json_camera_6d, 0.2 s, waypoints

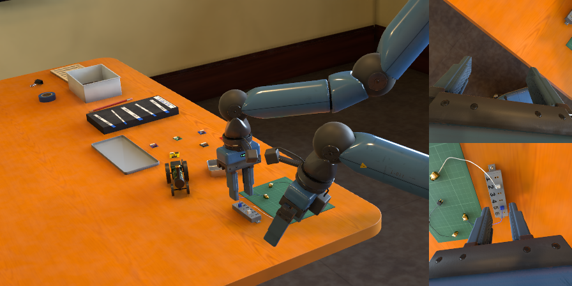R 65 118 1732, 8 91 40, -86 26 -43, 31. L 139 163 1409, -34 73 59, 54 -37 76, 94. Camera 1602, -8 -91 -40
{"right": {"position": [0.065, 0.118, 1.732], "rotation": [0.499, 0.313, -0.808, -0.863, 0.263, -0.431], "gripper": 0.031}, "left": {"position": [0.139, 0.163, 1.409], "rotation": [-0.772, -0.576, 0.270, 0.540, -0.368, 0.757], "gripper": 0.094}}

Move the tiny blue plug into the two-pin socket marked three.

{"right": {"position": [0.060, 0.139, 1.750], "rotation": [0.496, 0.318, -0.808, -0.865, 0.260, -0.428], "gripper": 0.017}, "left": {"position": [0.139, 0.163, 1.410], "rotation": [-0.772, -0.576, 0.270, 0.540, -0.368, 0.757], "gripper": 0.094}}
